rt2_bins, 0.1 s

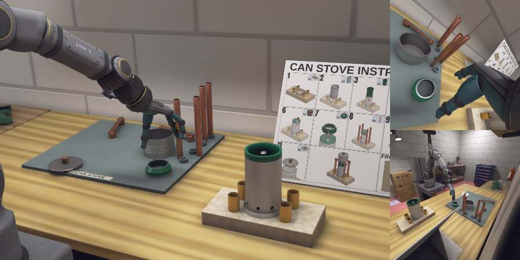R 548 -81 115, 1 -1 -100, 85 -52 2, 81, tips 13 -9 104, 18 87 105, 3 89 105. Base. Camera -420 -670 573, 83 43 -36, 44 -90 -5

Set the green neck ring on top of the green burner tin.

0 130 132 122 128 129 125 0 128 128 128 128 128 128 128 128 128 128 128 128
